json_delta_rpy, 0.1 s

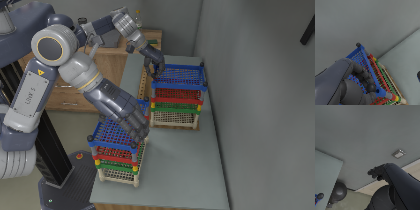R 561 -209 524, 0 0 -100, 100 0 0, 96, tips 15 -12 123, 21 106 124, 4 106 125, -13 107 122, -28 104 102. L 509 218 367, 0 0 -100, -97 -25 0, 15, tips 15 -29 125, 24 -60 126, 7 -59 126, -10 -43 56, -22 -42 51. Base. Camera 733 -520 945, -19 68 -71, 95 30 4

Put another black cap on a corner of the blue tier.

{"left": {"position": {"x": 0.1, "y": 0.4, "z": -7.4}, "grip": 0.00}}
